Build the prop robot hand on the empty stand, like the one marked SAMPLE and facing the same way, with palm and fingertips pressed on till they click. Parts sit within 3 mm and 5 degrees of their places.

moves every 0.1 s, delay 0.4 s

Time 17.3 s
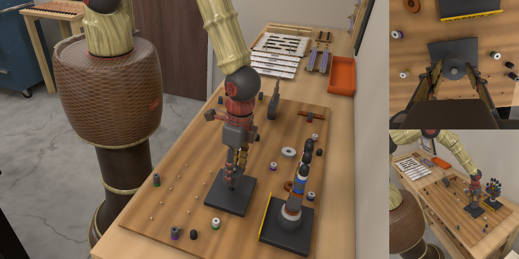C535 R528647405500600501454501411054e483493450

hold
hold
hold
hold
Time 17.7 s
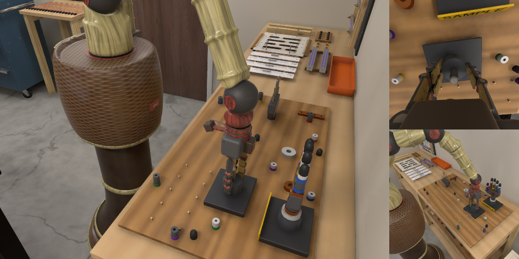C535 R528654405500600501454501411054e485499448

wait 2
R499487501
R501475501500500500496
R514466499
R528469500500500500500
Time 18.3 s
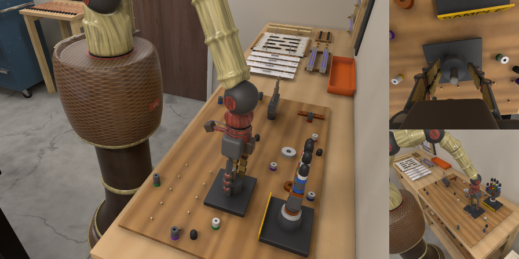C535 R528654405500600501454501411066e485500448

R545479501
R554491507
R557499515
R555502522
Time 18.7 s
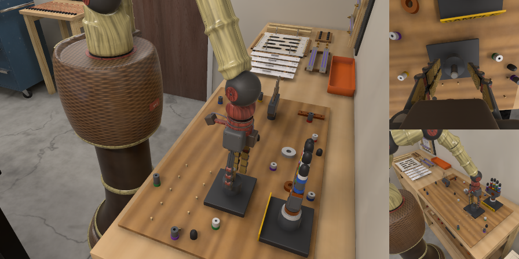C535 R530646405500600501454501411066e484495450

R549504531
R544506538
R539507544499501499500
R534510547
